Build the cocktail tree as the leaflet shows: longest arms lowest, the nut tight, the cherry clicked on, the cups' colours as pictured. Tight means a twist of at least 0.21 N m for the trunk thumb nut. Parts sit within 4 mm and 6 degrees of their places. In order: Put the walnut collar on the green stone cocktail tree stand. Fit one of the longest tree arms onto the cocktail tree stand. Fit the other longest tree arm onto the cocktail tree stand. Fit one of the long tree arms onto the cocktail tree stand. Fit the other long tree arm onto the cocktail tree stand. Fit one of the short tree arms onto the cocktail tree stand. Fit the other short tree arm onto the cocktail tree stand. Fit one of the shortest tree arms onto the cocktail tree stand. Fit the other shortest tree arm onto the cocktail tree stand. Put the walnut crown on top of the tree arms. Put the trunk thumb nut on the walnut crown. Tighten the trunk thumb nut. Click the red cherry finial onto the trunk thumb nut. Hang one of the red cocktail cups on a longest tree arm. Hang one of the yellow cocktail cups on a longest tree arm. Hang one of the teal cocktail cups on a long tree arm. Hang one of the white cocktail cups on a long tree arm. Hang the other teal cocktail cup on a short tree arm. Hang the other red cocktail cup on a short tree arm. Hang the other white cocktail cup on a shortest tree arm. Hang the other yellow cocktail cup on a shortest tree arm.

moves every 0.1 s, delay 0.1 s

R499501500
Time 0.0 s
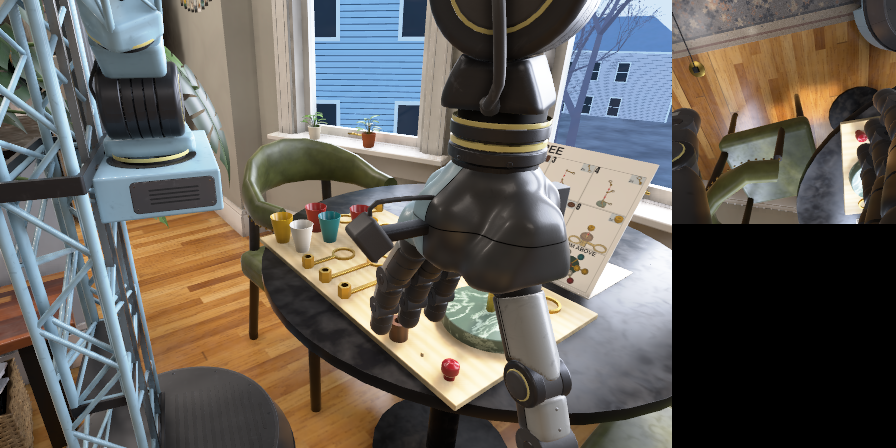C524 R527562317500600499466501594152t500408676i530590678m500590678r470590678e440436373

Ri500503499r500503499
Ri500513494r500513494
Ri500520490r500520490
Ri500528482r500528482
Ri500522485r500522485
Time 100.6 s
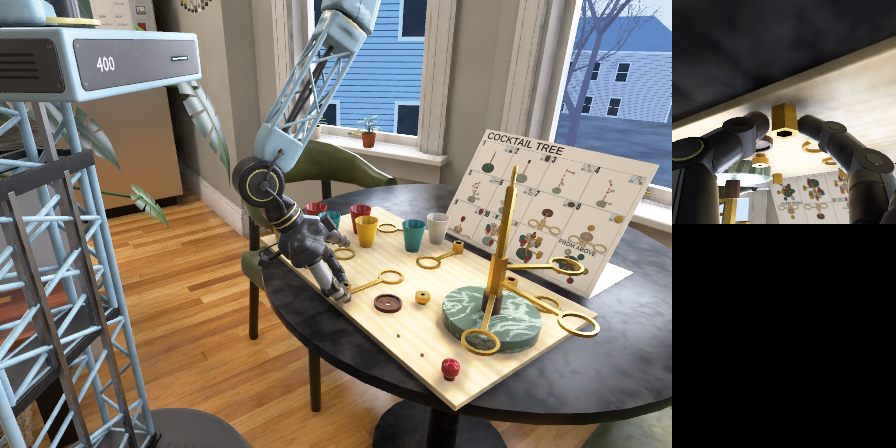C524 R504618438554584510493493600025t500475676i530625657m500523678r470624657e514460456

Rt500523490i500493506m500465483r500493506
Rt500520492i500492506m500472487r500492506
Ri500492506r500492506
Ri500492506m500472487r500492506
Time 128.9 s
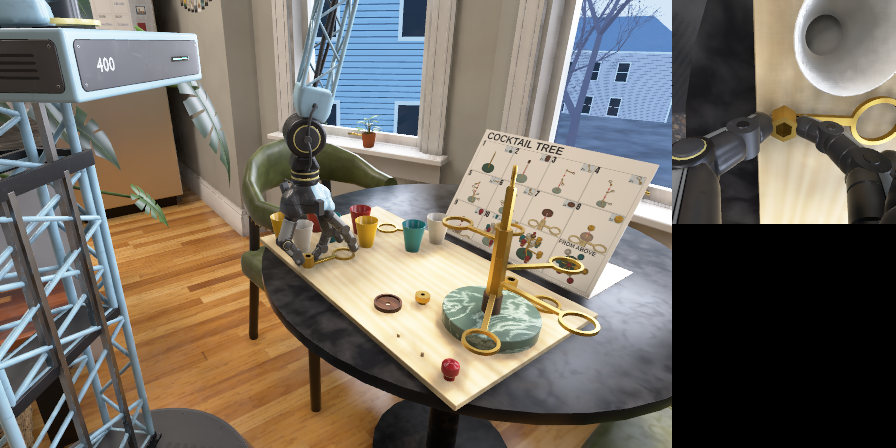C524 R485617470500600500583500556017t500478675i530606670m500519677r470606670e505433462

R502480495500497500500i500492504r500492504
R507470491500492500500i500494503r500493504
R515462486500483500500i500495502m500470486
R522459481500475500500
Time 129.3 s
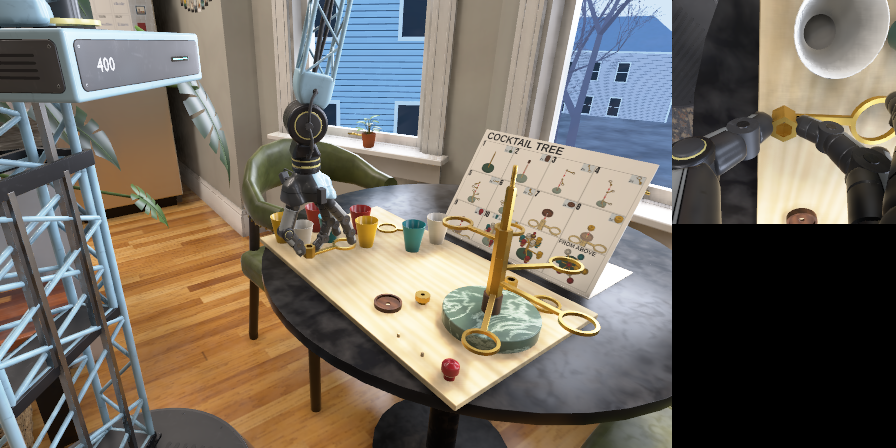C524 R487606468500600500578500563017t500478675i530598675m500519677r470597675e500419458

R528460476500469500500
R533463474500467501500
R537465473499467501500i500499501r500499501
R538467473499468500500
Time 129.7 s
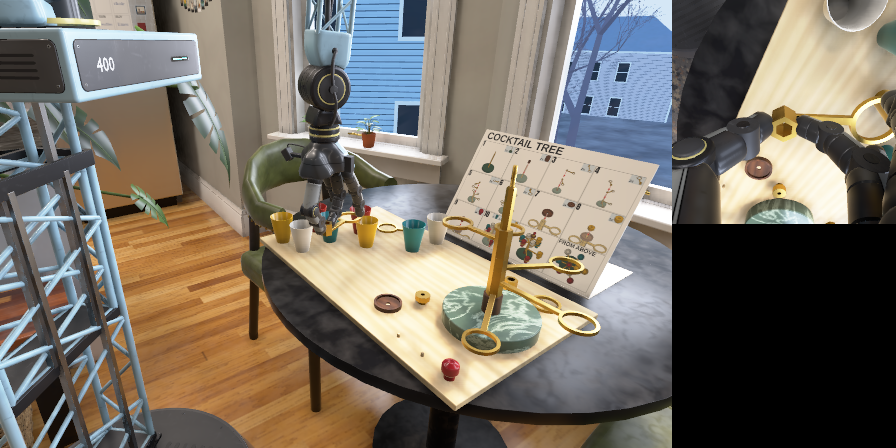C524 R500589459500600501541500591017t500479675i530596676m500519677r470596676e495402445

R538468473500468500500
R540469473500468500500i500499500r500499500
R541469472500468500500
R539470473500469500500e495488474
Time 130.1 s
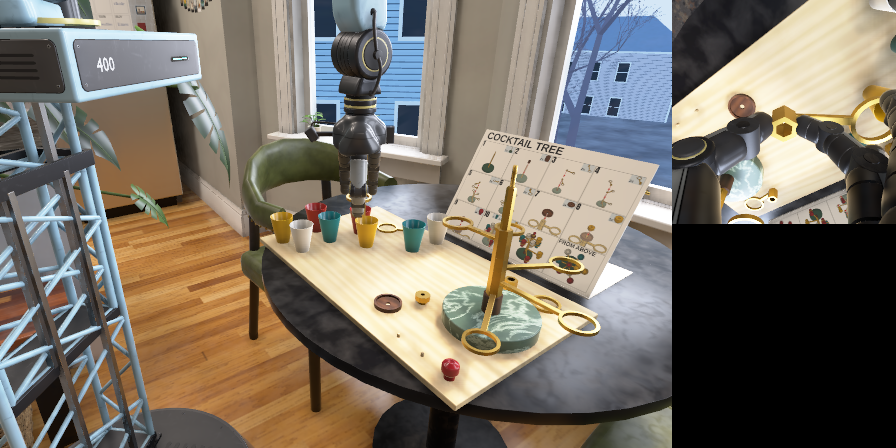C524 R515576450500600500500500600017t500479675i530595677m500519677r470595677e494393431

R537471474501470500500e496491474
R537473475501471500500e498495474
R538474475500470500500e500499474
R538474475500469500500e501501475
